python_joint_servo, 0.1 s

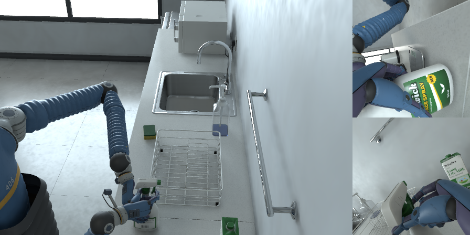R joints 27 24 -36 130 -155 50 -82, 600 76 209, 14 97 -21, 99 -14 3, 30, tips 16 9 146, 14 74 141, 6 34 76, -9 32 66. L joints 76 56 -93 131 44 -30 -28, 595 73 80, 74 -19 -65, 25 97 0, 58, tips 15 -3 146, 22 -78 142, 6 -75 142, -11 -72 138. Torso joints 441. Camera 782 -985 1309, -5 82 -58, 100 6 0
right.servo_j([0.474, 0.427, -0.625, 2.262, -2.697, 0.873, -1.432])
right.gripper.move(0.030)
right.move_thumb(0.016, 0.009, 0.146)
right.move_index(0.014, 0.074, 0.141)
right.move_middle(0.006, 0.034, 0.076)
right.move_ring(-0.009, 0.032, 0.066)
left.servo_j([1.323, 0.981, -1.618, 2.290, 0.772, -0.519, -0.485])
left.gripper.move(0.058)
left.move_thumb(0.015, -0.003, 0.146)
left.move_index(0.022, -0.078, 0.142)
left.move_middle(0.006, -0.075, 0.142)
left.move_ring(-0.011, -0.072, 0.138)
torso.move(0.441)

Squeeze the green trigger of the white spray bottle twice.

right.servo_j([0.476, 0.428, -0.625, 2.260, -2.694, 0.867, -1.436])
right.gripper.move(0.014)
right.move_thumb(0.015, 0.051, 0.144)
right.move_index(0.019, 0.034, 0.125)
right.move_middle(0.006, 0.034, 0.072)
right.move_ring(-0.009, 0.033, 0.063)
left.servo_j([1.323, 0.981, -1.620, 2.291, 0.771, -0.519, -0.487])
left.gripper.move(0.043)
left.move_thumb(0.016, -0.039, 0.146)
left.move_index(0.021, -0.052, 0.135)
left.move_middle(0.006, -0.060, 0.137)
left.move_ring(-0.010, -0.065, 0.136)
